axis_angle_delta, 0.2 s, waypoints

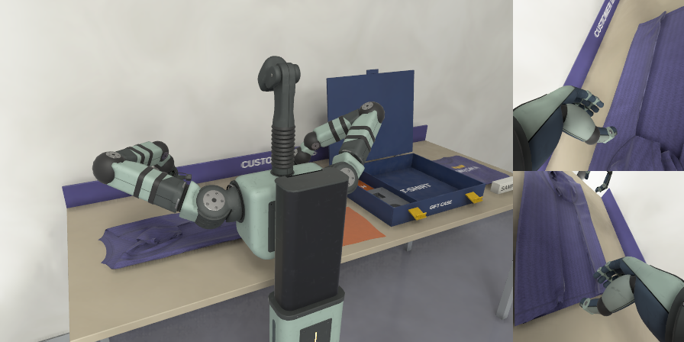R 392 -155 110, 0 2 -100, 77 63 1, 41, tips 13 13 104, 18 66 105, 4 66 105, -10 66 102. L 486 212 135, -1 0 -100, -88 48 1, 40, tips 13 -13 104, 18 -66 105, 3 -66 105, -10 -66 102. Base. Camera -844 491 813, 84 -38 -40, -42 -91 -1

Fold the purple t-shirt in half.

right position: -0.8 0.1 -0.1; rotation: 0.00 -0.07 1.00 6.0; gripper: 4.1; thumb: 0.0 0.0 0.0; index: 0.0 0.0 0.0; middle: 0.0 -0.1 0.0; ring: 0.0 0.0 0.0
left position: 1.7 -4.2 0.0; rotation: 0.00 0.01 -1.00 8.0; gripper: 4.0; thumb: 0.0 0.1 0.0; index: 0.0 0.0 0.0; middle: 0.0 0.0 0.0
base: 0.0 0.0 0.0
